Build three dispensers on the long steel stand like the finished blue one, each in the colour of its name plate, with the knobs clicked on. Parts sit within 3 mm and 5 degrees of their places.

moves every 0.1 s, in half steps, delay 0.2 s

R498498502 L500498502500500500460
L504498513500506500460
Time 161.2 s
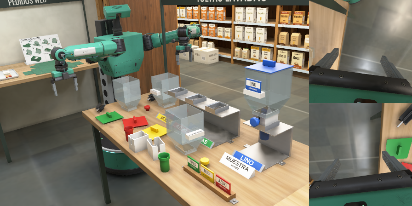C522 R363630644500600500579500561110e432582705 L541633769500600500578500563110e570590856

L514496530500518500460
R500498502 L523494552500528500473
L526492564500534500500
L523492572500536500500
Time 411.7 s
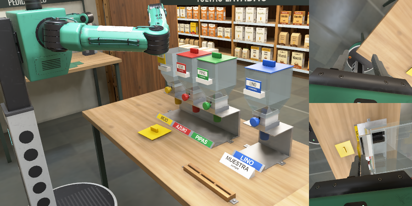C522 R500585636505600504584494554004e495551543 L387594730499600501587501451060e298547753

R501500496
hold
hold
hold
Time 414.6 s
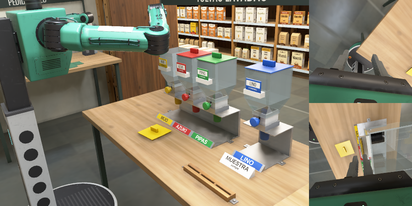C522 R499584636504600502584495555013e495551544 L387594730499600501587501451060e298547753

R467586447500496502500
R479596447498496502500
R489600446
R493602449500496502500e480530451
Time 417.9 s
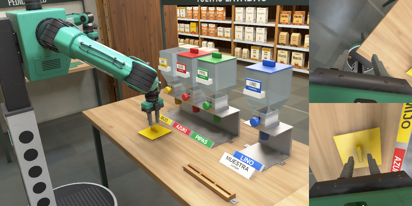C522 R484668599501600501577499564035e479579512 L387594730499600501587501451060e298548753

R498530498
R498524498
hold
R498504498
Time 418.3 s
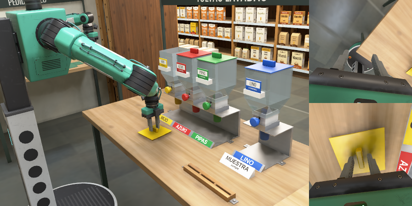C522 R484676599501600500577499564035e478583514 L387594730499600501587501451060e298548753

hold
hold
R500498500500500500465
hold
hold
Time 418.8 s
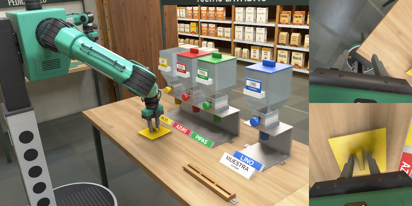C522 R484677599501600500577499564033e478583514 L387594730499600501587501451060e298548753

hold
R498496498
R498476498e506484497
R498448500
R498420502
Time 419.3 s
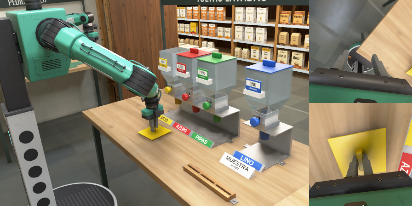C522 R484677599501600500577499564013e478583514 L387594730499600501587501451060e298548753

R498404502
R498394502
R497388506e512456489
R495388509e513458494
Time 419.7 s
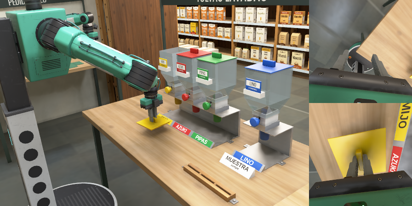C522 R484660599502600500577499564013e480577511 L387594730499600501587501451060e298548753

R494388513500502500500e514462500
R494388515e514468504
R495388520500504500500e516466512
R495392524e519468521
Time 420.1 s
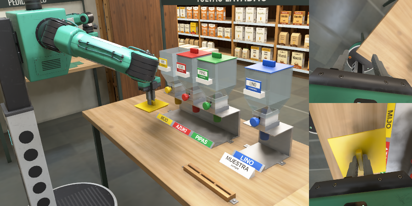C522 R483637601502600500578499563013e482569509 L387594730499600501587501451060e298548753

R492392527500504500500e521472525
R494392531e523472535
R495394534500502502500e525470542
R497394538500504502500e526468550
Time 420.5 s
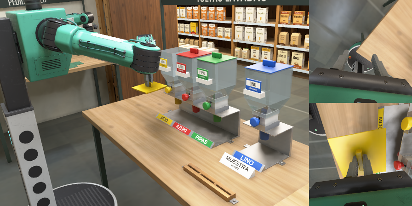C522 R482615606502600500579499561013e485562513 L387594730499600501587501451060e298548753

R501394540e525468552
R508396542e524462558
R517400541500502500500e523452556
R532408545502504500500e519438551 Le504498501
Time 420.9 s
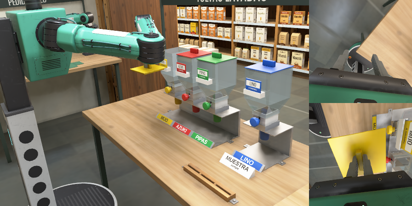C522 R482593615501600500580499559013e490555522 L387594730499600501587501451060e298547753

R548418549502504500500e516426549
R565436555500504500500e513436554 Le506496501
R575458561500504498500e511466566
R582478568e510486574
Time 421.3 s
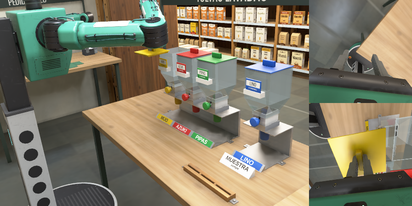C522 R490575625500600500582500557013e494542533 L387594730499600501587501451060e298547753

R583490570502502498500e508492578
R580502567502504500500e504492575
R574510563
R558514550
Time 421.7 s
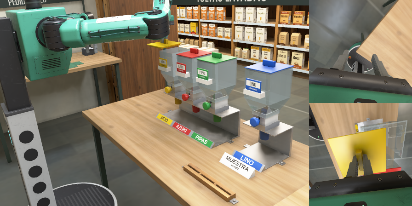C522 R507571639500600500583500556013e496537547 L387594730499600501587501451060e298546753

R540516534
R520514515
R508506503
hold
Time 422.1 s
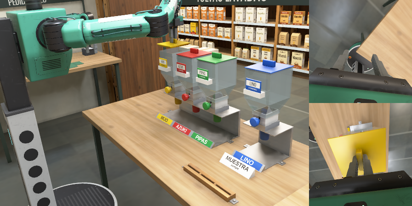C522 R518573649500600500584500555013e496537559 L387594730499600501587501451060e298547753

hold
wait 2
R499500496
hold
hold
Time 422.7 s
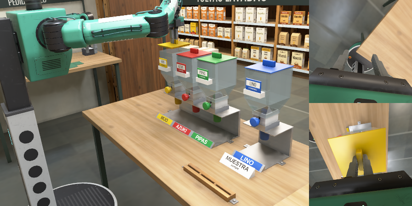C522 R519574649501600500584499555013e496537560 L387594730499600501587501451060e298547753

hold
R503512496498502498500
R505526495498504498500
R505530497498502498500
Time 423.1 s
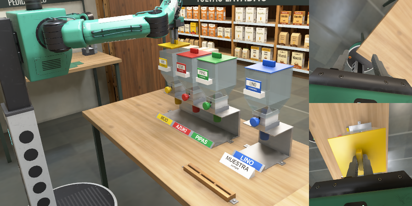C522 R519574649501600500584499555013e496538560 L387594730499600501587501451060e298547753

R501522496
R499516496
R499514496
hold
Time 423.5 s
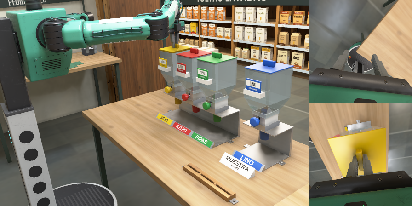C522 R520580649502600499584499554013e496540560 L387594730499600501587501451060e298547753

hold
hold
R498500498500500500517
hold
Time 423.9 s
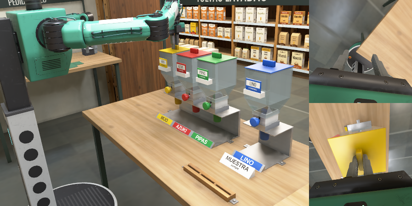C522 R520582649502600499584499554013e496541559 L387594730499600501587501451060e298547753

hold
hold
R498486498
R498466498
R499442490
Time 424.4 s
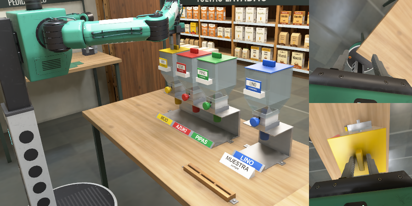C522 R520582649502600499584499554030e496541560 L387594730499600501587501451060e298547753

R499426478e499462492
R488428456
R469448431e498466437
R449474412500500502540e496478413
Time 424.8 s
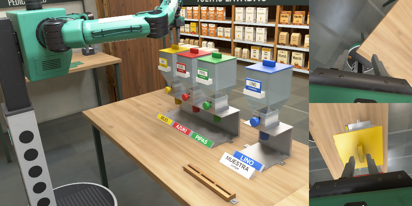C522 R520572647502600499584499554030e496536559 L387594730499600501587501451060e298547753

R434490408502500502540e492486408
R428504409502500502540
R432512408500500502530
R438518405
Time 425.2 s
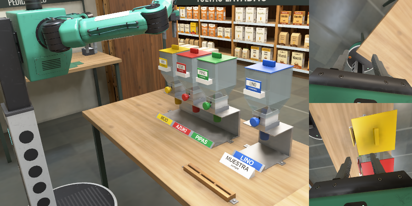C522 R510565632502600500584499554060e495531542 L387594730499600501587501451060e298547753

R445520402
R449522400
R455522403
R461516416
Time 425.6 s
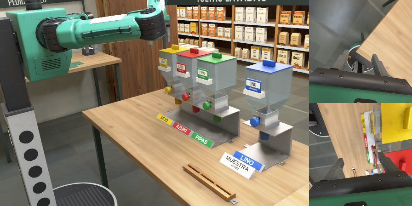C522 R498568613501600500584499554090e491534522 L387594730499600501587501451060e298547753

R472510440
R483506463
R492502485
hold
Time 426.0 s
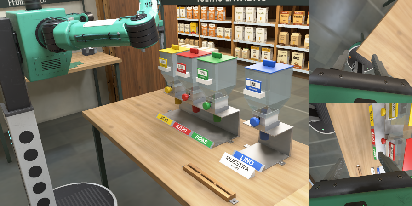C522 R490572596501600500584499554090e484537505 L387594730499600501587501451060e298547753

hold
hold
hold
hold
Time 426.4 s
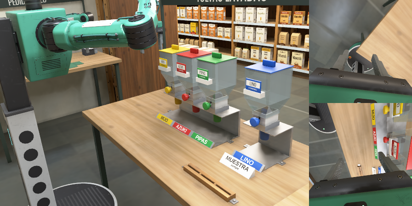C522 R489572594500600500584500554090e483537504 L387594730499600501587501451060e298547753

hold
hold
hold
hold
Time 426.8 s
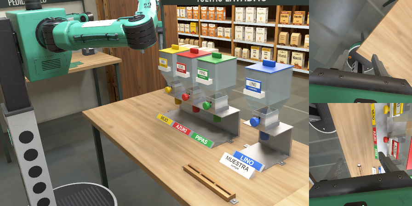C522 R489572594500600500584500554090e483537504 L387594730499600501587501451060e298547753

hold
hold
hold
hold
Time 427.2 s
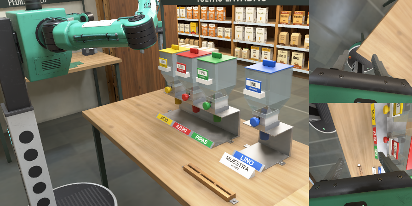C522 R489572594500600500584500554090e483537504 L387594730499600501587501451060e298547753

done
